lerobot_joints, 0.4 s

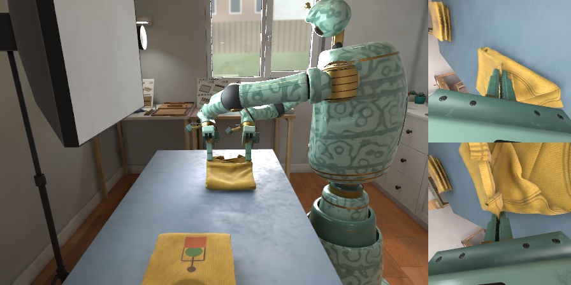R joints 64 10 -78 96 94 -68 75, 373 150 71, -18 67 -72, 25 -67 -70, 4. L joints 92 9 -110 61 142 -144 -48, 515 201 74, -30 63 -72, 25 -67 -69, 5. Torso joints 280. Base. Camera 110 1140 461, 36 -88 -30, -93 -37 -2
{"right_j1.pos": 63.6, "right_j2.pos": 10.3, "right_j3.pos": -77.8, "right_j4.pos": 96.3, "right_j5.pos": 94.3, "right_j6.pos": -68.0, "right_j7.pos": 74.8, "right_grip.pos": 4, "left_j1.pos": 92.5, "left_j2.pos": 9.3, "left_j3.pos": -109.9, "left_j4.pos": 61.1, "left_j5.pos": 141.9, "left_j6.pos": -144.5, "left_j7.pos": -48.3, "left_grip.pos": 4, "t1.pos": 280.4, "forward.pos": 0.0, "left.pos": 0.0, "turn_left.pos": 0.0}

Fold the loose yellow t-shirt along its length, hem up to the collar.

{"right_j1.pos": 62.3, "right_j2.pos": 13.8, "right_j3.pos": -76.4, "right_j4.pos": 96.9, "right_j5.pos": 96.8, "right_j6.pos": -67.4, "right_j7.pos": 70.4, "right_grip.pos": 0, "left_j1.pos": 90.7, "left_j2.pos": 3.0, "left_j3.pos": -110.2, "left_j4.pos": 51.7, "left_j5.pos": 142.2, "left_j6.pos": -145.9, "left_j7.pos": -50.1, "left_grip.pos": 0, "t1.pos": 279.5, "forward.pos": 0.0, "left.pos": 0.0, "turn_left.pos": 0.0}
